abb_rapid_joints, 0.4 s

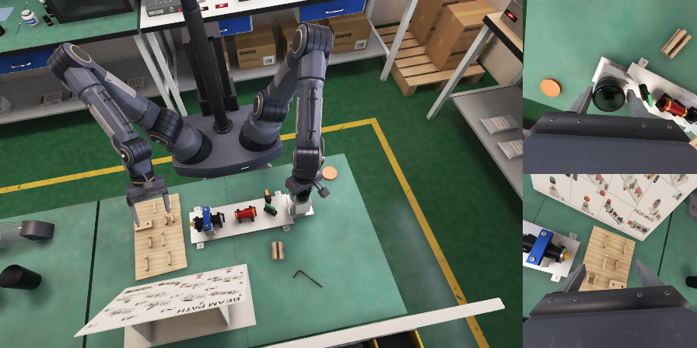R joints -60 -12 -49 133 -64 42 21, 392 -260 174, 54 -10 -84, 37 -87 34, 90. L joints -3 14 -1 112 -24 57 36, 397 238 124, 0 0 -100, 35 -94 0, 63. Torso joints 498. Base. Camera 820 74 1049, -50 4 -87, 18 98 -6
T_ROB_R: MoveAbsJ [-59.7,-12.1,-48.6,132.5,-63.6,41.6,20.7], vmax, fine, tool0;
T_ROB_R: g_MoveTo 90.3;
T_ROB_L: MoveAbsJ [-3.3,14.4,-1.3,111.7,-23.6,56.9,35.8], vmax, fine, tool0;
T_ROB_L: g_MoveTo 62.9;
Set_torso [497.6];
Set_base [0.0,0.0,0.0];

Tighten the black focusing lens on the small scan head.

T_ROB_L: MoveAbsJ [-8.5,14.5,-7.3,111.6,-22.0,56.5,76.5], vmax, fine, tool0;
Set_base [-0.1,0.1,0.0];
